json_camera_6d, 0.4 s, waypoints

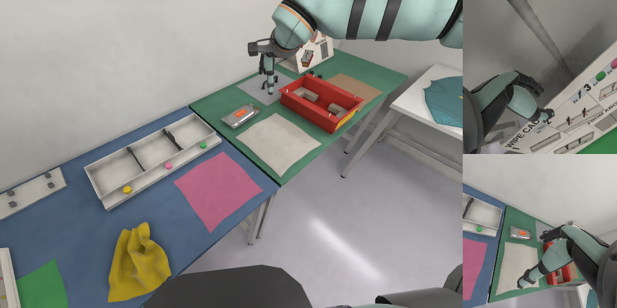R 93 -197 541, 0 64 77, -10 -77 63, 81, tips 13 -10 103, 18 89 104, 3 89 105. L -695 316 268, 19 48 86, 71 -67 21, 38, tips 13 -14 104, 18 -65 106, 4 -65 105. Base. Camera 714, 0 -64 -77
{"right": {"position": [0.093, -0.197, 0.541], "rotation": [-0.994, 0.082, -0.065, -0.105, -0.766, 0.634], "gripper": 0.081, "thumb": [0.013, -0.010, 0.103], "index": [0.018, 0.089, 0.104], "middle": [0.003, 0.089, 0.105]}, "left": {"position": [-0.695, 0.316, 0.268], "rotation": [-0.677, -0.569, 0.466, 0.711, -0.670, 0.215], "gripper": 0.038, "thumb": [0.013, -0.014, 0.104], "index": [0.018, -0.065, 0.106], "middle": [0.004, -0.065, 0.105]}, "base": [0.000, 0.000, 0.000]}

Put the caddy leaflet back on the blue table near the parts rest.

{"right": {"position": [0.093, -0.198, 0.542], "rotation": [-0.994, 0.082, -0.065, -0.105, -0.765, 0.636], "gripper": 0.081, "thumb": [0.013, -0.010, 0.103], "index": [0.018, 0.089, 0.104], "middle": [0.003, 0.089, 0.105]}, "left": {"position": [-0.692, 0.320, 0.276], "rotation": [-0.684, -0.561, 0.465, 0.704, -0.674, 0.223], "gripper": 0.036, "thumb": [0.013, -0.016, 0.104], "index": [0.018, -0.062, 0.106], "middle": [0.004, -0.062, 0.105]}, "base": [0.000, 0.000, 0.000]}
